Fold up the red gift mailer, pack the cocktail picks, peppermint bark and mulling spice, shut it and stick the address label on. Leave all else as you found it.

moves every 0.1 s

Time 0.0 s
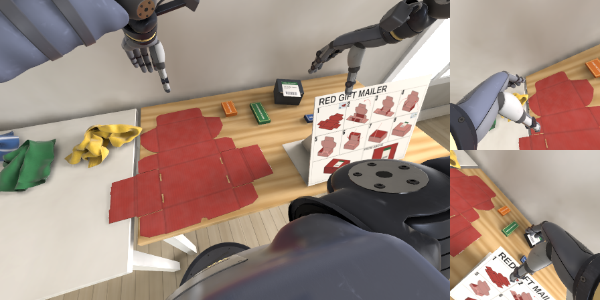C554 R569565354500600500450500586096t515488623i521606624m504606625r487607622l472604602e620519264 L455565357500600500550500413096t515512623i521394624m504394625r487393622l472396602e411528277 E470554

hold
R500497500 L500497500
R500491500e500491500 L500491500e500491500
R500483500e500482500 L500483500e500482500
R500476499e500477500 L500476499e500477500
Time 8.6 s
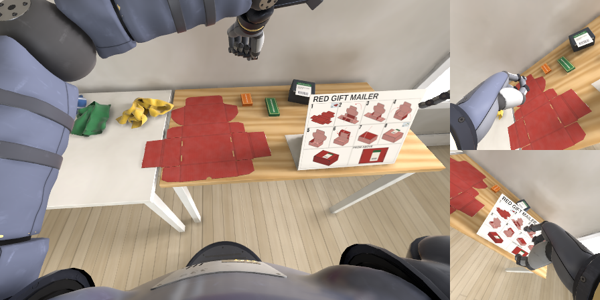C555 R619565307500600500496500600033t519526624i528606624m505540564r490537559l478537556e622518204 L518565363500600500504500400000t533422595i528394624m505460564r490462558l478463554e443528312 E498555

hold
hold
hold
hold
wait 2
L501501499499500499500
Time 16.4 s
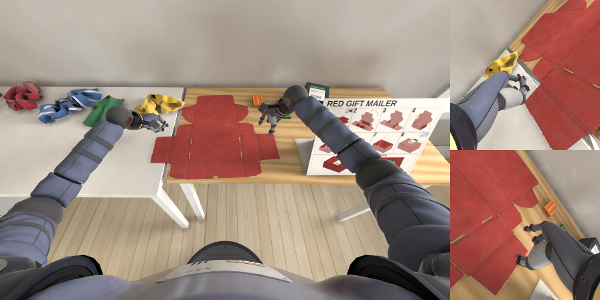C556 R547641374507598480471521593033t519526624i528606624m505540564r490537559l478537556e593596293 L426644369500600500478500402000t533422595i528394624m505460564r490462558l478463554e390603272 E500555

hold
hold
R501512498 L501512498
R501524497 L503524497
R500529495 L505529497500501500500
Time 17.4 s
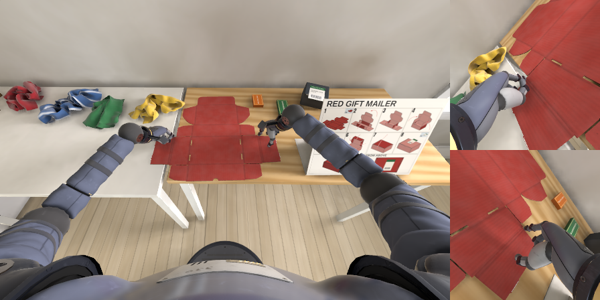C555 R548654365506598481472520594034t519526624i529608623m505540564r490537559l478537556e596601287 L431658364500600500477500403000t533422595i528394624m505460564r490462558l478463554e392609268 E500555

R511501466499502500500 L513500475i501496497
R512501466i500501499 L513500472500502500500i501496497
R512501466499501500500 L515500470i504496496
R513501466499501500500 L518500468499503499500i506496496
R514502466499502500500 L521500467499504499500i510497496
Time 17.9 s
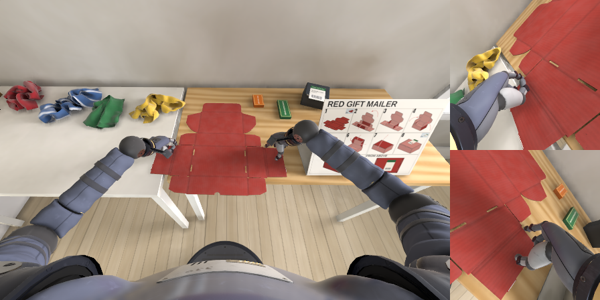C555 R554654348505598481475519595034t519525624i528607624m505540564r490537559l478537556e609602273 L438657349500600501476501403000t533422595i526388620m505460564r490462558l478463554e389610258 E500555

R514502466 L518500469499505500500i508499497
R512501468498502499500 L512500472i505500498
R509501472 L509500475
R505501482 L505501485499501500500i502501501
R503502492499500500500 L502500495
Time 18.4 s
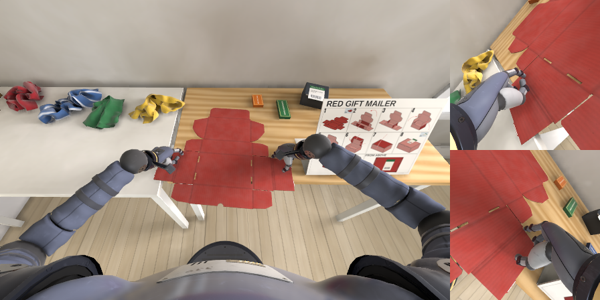C555 R558654335505598481477520595034t519525624i528607624m505540564r490537559l478537556e617599263 L443657338500600500472500404000t533422595i533387618m505460564r490462558l478463554e387611251 E500555

L501500500i500502502
Li499503502
Li499503502
Li498503502
L499499504500502500500
L496495512500506500500i497503502
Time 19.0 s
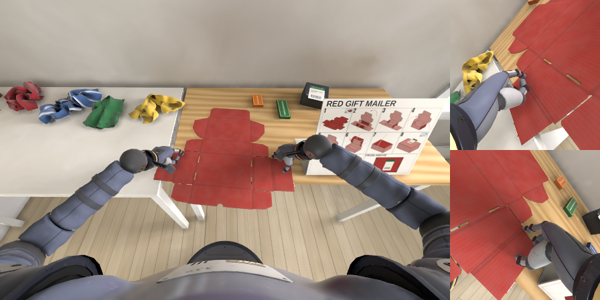C555 R558654335505598481477520595034t519525624i528607624m505540564r490537559l478537556e617599263 L443657338500600500471500404000t533422595i531389620m505460564r490462558l478463554e386610251 E500555

L493495519500507500500i497501501
L492497522i498501501
L494502517i499500500
L497507508
L499508499
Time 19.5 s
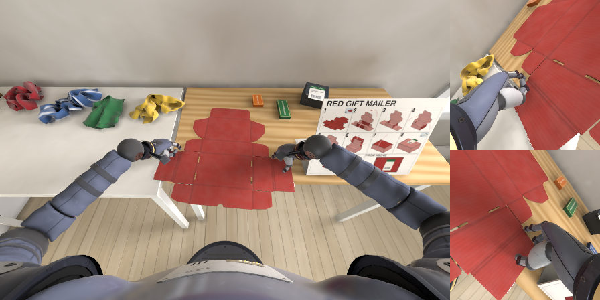C555 R558654335504598481477520595033t519525624i528607624m505540564r490537559l478537556e617599262 L440657346500600500465500406000t533422595i528390621m505460564r490462558l478463554e386608257 E500555

L500505492
L500503488499498501500i501501501
L500502485499497501500
R499502500 L500502484499496500500
R496502499 L499502483499495500500i500505502
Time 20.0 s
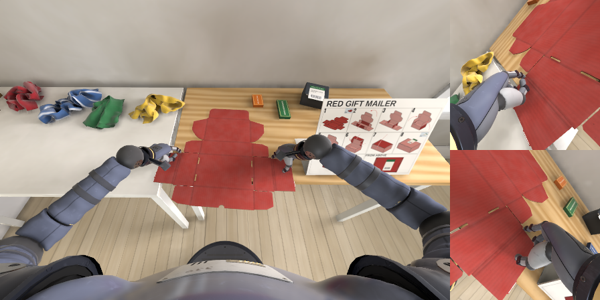C555 R558654335505598481477520595034t519525624i528607624m505540564r490537559l478537556e617599263 L440658341500600501468501405000t533422595i529386620m505460564r490462558l478463554e385609252 E500555

R496502499 L499502486
R497502499 L499501492499498501500i500506502
Li500507503
hold
Li499506502
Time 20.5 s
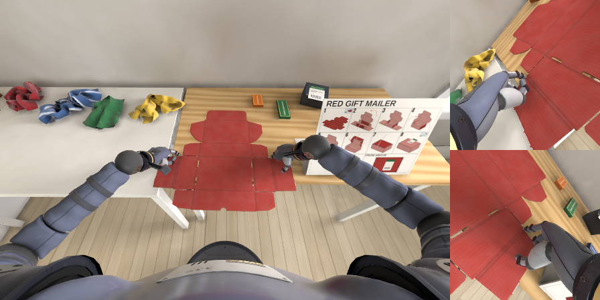C555 R557654335505598481477520595033t519525624i527607624m505540564r490537559l478537556e616599263 L439657337500600501472501404000t533422595i529389621m505460564r490462558l478463554e384609249 E500555

R498496500 L498498500498500498500
R496485501 L496489502497500494500
R490479501i501503498 L493483506497500490500
R481482498501501500500 L492481508497500488500i500498500
R469490493502503500500i501504498e487509511 L491483510496500487500i500496499
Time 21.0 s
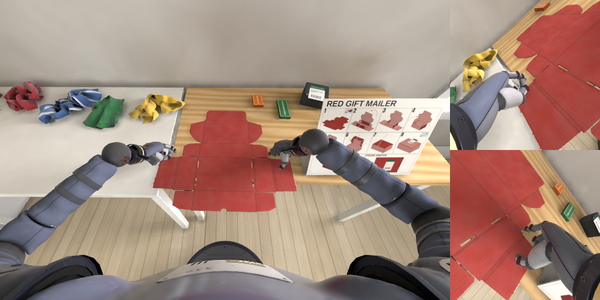C555 R551647334504598481478519596033t519525624i528606624m505540564r490537559l478537556e615599266 L437651339515599496472500404000t533422595i529392622m505460564r490462558l478463554e380604250 E500555

R457496487503505501500 L491486513497500487500
R449499484504507501500 L492489515497500487500
R446500482505507501500 L492491515498499487500
R446500482505507501500 L491492516498499487500
R446501482505508500500 L492494517498499487500
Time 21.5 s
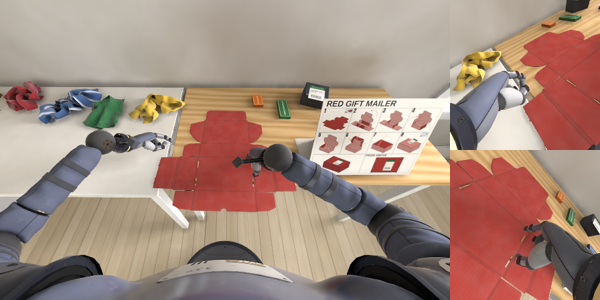C555 R524646326501599489490511599033t519525624i528606624m505540564r490537559l478537556e599611271 L434645347538592492473502404000t533422595i529390622m505460564r490462558l478463554e379601253 E500555

R448501483505508500500 L492494520498500486500
R450502483505507500500e456519507 L492494523498500484500
R456506484505505500500e460515504 L492495526499499482500
R462510486504505500500e465514500 L493496527499499481500
R471514489503504500500 L496499525498500482500
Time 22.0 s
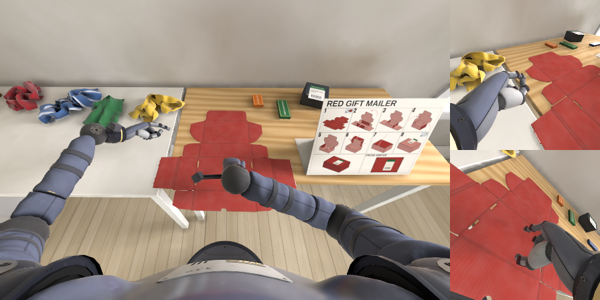C555 R500649318500600497501503600033t519525624i528606624m505540564r490537559l478537556e577622273 L431642360565575489475508403000t533422595i529390622m505460564r490462558l478463554e386605262 E500555

R480516492502503500500 L499501523498500483500
R489515495502501500500 L502504521498500483500
R496512498 L504506520498500483500
R500509499501500500500 L506507519499500483500
R501507500502500500500 L506507519499500484500
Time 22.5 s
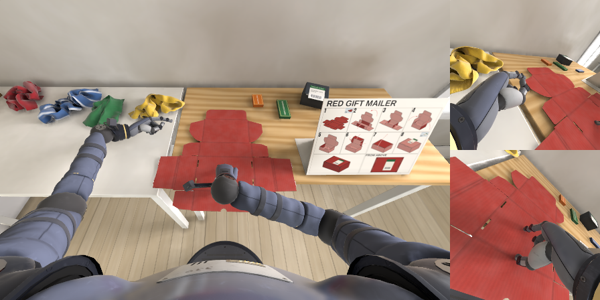C555 R496655317500600501503499600033t519525624i528606624m505540564r490537559l478537556e571624271 L433643371585551487478512403000t533422595i529390622m505460564r490462558l478463554e399608277 E500555

R501507500504500500500 L506507517498500486500
R501507499507500500500t504500500 L507505515498500489500
R501508498509500500500t507501500 L508505510499500493500
R501509498511500499500t510501500 L507504507500500496500
R501510498512500499500t512501500i500503498 L506503504
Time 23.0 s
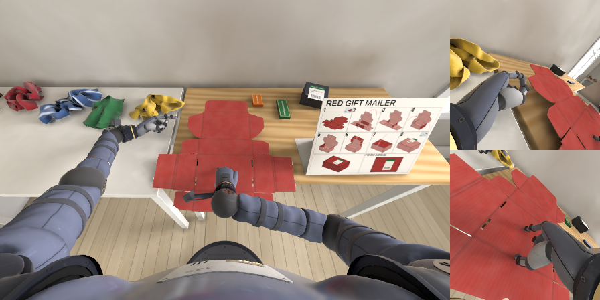C555 R495656317500599517503483598033t521525624i529607624m505540564r490537559l478537556e573625268 L437644377592537486479515403000t533422595i529390622m505460564r490462558l478463554e409602293 E500555

R500510499512500499500t511500500 L506502504
R501510500511500499500e504501496 L507503503
R501510501508500499500e503500497 L508503503
R501510502505501499500e501500498 L510502502
R501509503e500500498 L513501502
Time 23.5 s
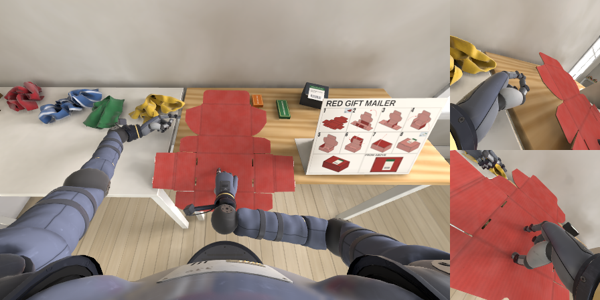C555 R495657316500594533503467594033t528525624i528607624m505540564r490537559l478537556e575626266 L442645378592537486479515403000t533422595i529390622m505460564r490462558l478463554e411604292 E500555

L518502501
L524502501
L525502501
L522501501
R502507504496500499500 L515501501
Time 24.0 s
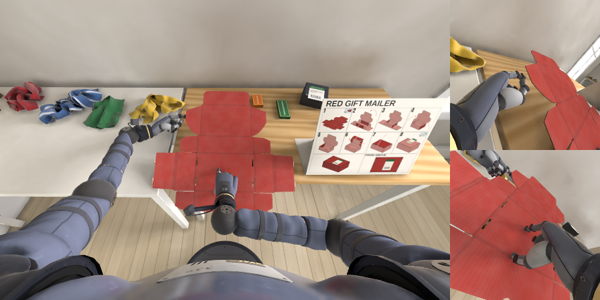C555 R495657316500594533503467594035t529524625i528607624m505540564r490537559l478537556e575626266 L454645377592537486479514403000t533422595i529390622m505460564r490462558l478463554e414610288 E500555

R501506504492500499500
R501505505487500499500 L501501502
R501505506482501499500
R502504506480501499500
R502504506479500500500t494501500i500499501
